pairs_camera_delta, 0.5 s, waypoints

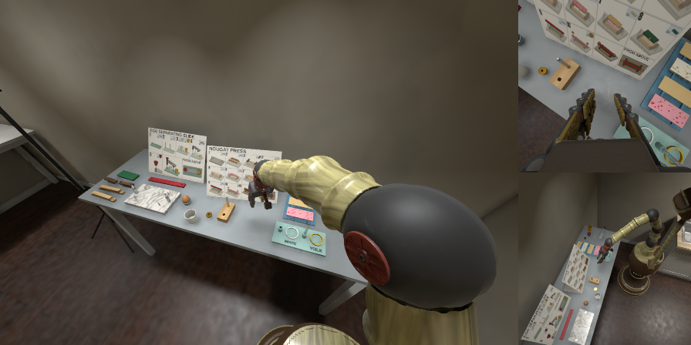R -9 130 805, -11 48 87, 94 -23 25, 40. Camera 806, 0 -74 -67

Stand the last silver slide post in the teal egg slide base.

position x=-159 y=-34 z=+64 rotation rx=+0.3 ry=-7.7 rz=-6.3
